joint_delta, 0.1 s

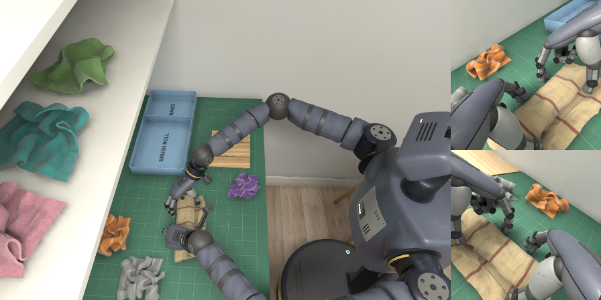R joints 92 31 -109 69 108 -35 15, 680 -108 805, -13 28 -95, 93 38 -2, 75, tips 15 2 124, 24 93 126, 6 92 125, -10 40 66, -21 39 59. L joints 86 20 -98 70 78 -41 47, 672 -6 806, -10 -29 -95, -96 28 1, 73, tips 15 -3 125, 24 -91 125, 7 -91 125, -10 -40 66, -21 -39 59. Torso joints 567. Base. Camera 513 447 1840, 3 -63 -78, -100 -4 0

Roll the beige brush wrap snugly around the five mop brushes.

R495498503494503498494495t500504500i500498500m500498500r501500500l500500500 L497496501492505498493495t500496500i500502500m500502500r500500499l500501500 B500500500
